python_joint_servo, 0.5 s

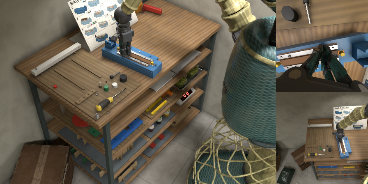R joints 147 15 -9 114 -17 -34 151, 643 -397 80, -4 -2 -100, 45 -89 0, 7. Torso joints 578. Base. Camera 601 1131 1276, -1 -71 -70, -100 1 0
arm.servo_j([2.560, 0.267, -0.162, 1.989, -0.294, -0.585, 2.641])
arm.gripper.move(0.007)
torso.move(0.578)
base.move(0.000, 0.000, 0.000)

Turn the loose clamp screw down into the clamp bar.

arm.servo_j([2.557, 0.260, -0.162, 1.986, -0.287, -0.588, 2.648])
arm.gripper.move(0.022)
